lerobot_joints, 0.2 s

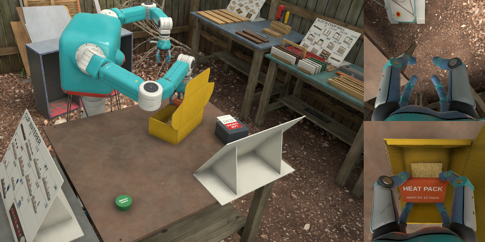R joints 67 53 -53 106 83 -100 142, 457 -221 881, 0 1 -100, 18 -98 -1, 79, tips 0 -47 123, 46 0 123, 0 45 123, -44 0 123. L joints 76 65 -61 126 93 -92 32, 374 220 911, 0 -1 -100, -71 70 -1, 47, tips 0 30 124, 30 0 123, 0 -30 123, -31 0 123. Torso joints 371. Base. Camera 286 -1617 1706, 11 83 -55, 99 -7 9
{"right_j1.pos": 66.9, "right_j2.pos": 53.1, "right_j3.pos": -52.6, "right_j4.pos": 105.9, "right_j5.pos": 82.5, "right_j6.pos": -99.6, "right_j7.pos": 142.5, "right_grip.pos": 63, "right_thumb_x.pos": 0.0, "right_thumb_y.pos": -47.4, "right_thumb_z.pos": 123.2, "right_index_x.pos": 45.9, "right_index_y.pos": 0.0, "right_index_z.pos": 123.1, "right_middle_x.pos": 0.0, "right_middle_y.pos": 44.8, "right_middle_z.pos": 123.1, "right_ring_x.pos": -43.6, "right_ring_y.pos": 0.0, "right_ring_z.pos": 123.4, "left_j1.pos": 75.6, "left_j2.pos": 64.7, "left_j3.pos": -61.4, "left_j4.pos": 125.7, "left_j5.pos": 93.4, "left_j6.pos": -92.3, "left_j7.pos": 32.0, "left_grip.pos": 37, "left_thumb_x.pos": 0.0, "left_thumb_y.pos": 30.2, "left_thumb_z.pos": 123.5, "left_index_x.pos": 30.1, "left_index_y.pos": 0.0, "left_index_z.pos": 123.2, "left_middle_x.pos": 0.0, "left_middle_y.pos": -30.2, "left_middle_z.pos": 123.2, "left_ring_x.pos": -30.6, "left_ring_y.pos": 0.0, "left_ring_z.pos": 123.5, "t1.pos": 370.9, "forward.pos": 0.0, "left.pos": 0.0, "turn_left.pos": 0.0}

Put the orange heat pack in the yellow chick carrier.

{"right_j1.pos": 64.5, "right_j2.pos": 52.5, "right_j3.pos": -54.0, "right_j4.pos": 104.5, "right_j5.pos": 79.7, "right_j6.pos": -97.1, "right_j7.pos": 140.7, "right_grip.pos": 51, "right_thumb_x.pos": 0.0, "right_thumb_y.pos": -36.6, "right_thumb_z.pos": 122.2, "right_index_x.pos": 27.8, "right_index_y.pos": 0.0, "right_index_z.pos": 120.4, "right_middle_x.pos": 2.0, "right_middle_y.pos": 27.8, "right_middle_z.pos": 121.1, "right_ring_x.pos": -26.8, "right_ring_y.pos": 0.0, "right_ring_z.pos": 120.5, "left_j1.pos": 75.6, "left_j2.pos": 64.7, "left_j3.pos": -61.4, "left_j4.pos": 125.6, "left_j5.pos": 93.4, "left_j6.pos": -92.3, "left_j7.pos": 32.0, "left_grip.pos": 38, "left_thumb_x.pos": 0.0, "left_thumb_y.pos": 30.1, "left_thumb_z.pos": 123.6, "left_index_x.pos": 30.3, "left_index_y.pos": 0.0, "left_index_z.pos": 123.2, "left_middle_x.pos": 0.0, "left_middle_y.pos": -30.8, "left_middle_z.pos": 123.1, "left_ring_x.pos": -30.5, "left_ring_y.pos": 0.0, "left_ring_z.pos": 123.5, "t1.pos": 370.8, "forward.pos": 0.0, "left.pos": 0.0, "turn_left.pos": 0.0}
